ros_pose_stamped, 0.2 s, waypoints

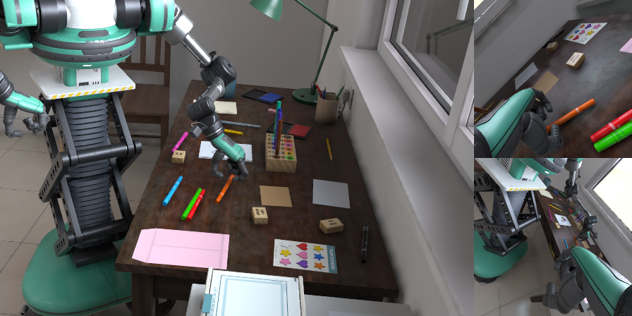R 349 -259 199, 0 -1 -100, -17 99 -1, 14, tips 18 26 107, 17 67 108, 7 43 74, -10 40 66, -22 39 59. L 482 247 27, -2 -4 -100, -73 -69 4, 14, tips 17 -26 107, 18 -67 108, 6 -44 74, -10 -40 66, -22 -39 59. Base. Camera 1620 -511 780, -74 51 -44, 53 84 8
right_pose: {position: {x: 0.3490, y: -0.2589, z: 0.1987}, orientation: {x: -0.085, y: 0.996, z: -0.004, w: 0.000}}
right_gripper: {position: 0.0144}
right_thumb: {thumb_x: 0.0176, thumb_y: 0.0260, thumb_z: 0.1068}
right_index: {index_x: 0.0172, index_y: 0.0673, index_z: 0.1079}
right_middle: {middle_x: 0.0066, middle_y: 0.0435, middle_z: 0.0743}
right_ring: {ring_x: -0.0101, ring_y: 0.0404, ring_z: 0.0657}
right_little: {little_x: -0.0218, little_y: 0.0388, little_z: 0.0591}
left_pose: {position: {x: 0.4821, y: 0.2474, z: 0.0268}, orientation: {x: 0.918, y: -0.396, z: 0.000, w: 0.021}}
left_gripper: {position: 0.0143}
left_thumb: {thumb_x: 0.0169, thumb_y: -0.0261, thumb_z: 0.1067}
left_index: {index_x: 0.0177, index_y: -0.0673, index_z: 0.1078}
left_middle: {middle_x: 0.0065, middle_y: -0.0436, middle_z: 0.0739}
left_ring: {ring_x: -0.0097, ring_y: -0.0404, ring_z: 0.0661}
left_little: {little_x: -0.0218, little_y: -0.0389, little_z: 0.0593}
base: {forward: 0.0000, left: 0.0000, turn_left: 0.000}

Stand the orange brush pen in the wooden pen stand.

right_pose: {position: {x: 0.3490, y: -0.2586, z: 0.1988}, orientation: {x: -0.085, y: 0.996, z: -0.004, w: 0.000}}
right_thumb: {thumb_x: 0.0176, thumb_y: 0.0261, thumb_z: 0.1068}
right_index: {index_x: 0.0171, index_y: 0.0668, index_z: 0.1078}
right_middle: {middle_x: 0.0066, middle_y: 0.0435, middle_z: 0.0737}
right_ring: {ring_x: -0.0102, ring_y: 0.0405, ring_z: 0.0654}
right_little: {little_x: -0.0212, little_y: 0.0390, little_z: 0.0589}
left_pose: {position: {x: 0.4801, y: 0.2487, z: 0.0431}, orientation: {x: 0.908, y: -0.408, z: -0.010, w: 0.095}}
left_gripper: {position: 0.0140}
left_thumb: {thumb_x: 0.0168, thumb_y: -0.0260, thumb_z: 0.1067}
left_index: {index_x: 0.0177, index_y: -0.0674, index_z: 0.1078}
left_middle: {middle_x: 0.0065, middle_y: -0.0434, middle_z: 0.0735}
left_ring: {ring_x: -0.0097, ring_y: -0.0405, ring_z: 0.0662}
left_little: {little_x: -0.0216, little_y: -0.0388, little_z: 0.0592}
base: {forward: 0.0001, left: 0.0000, turn_left: 0.000}
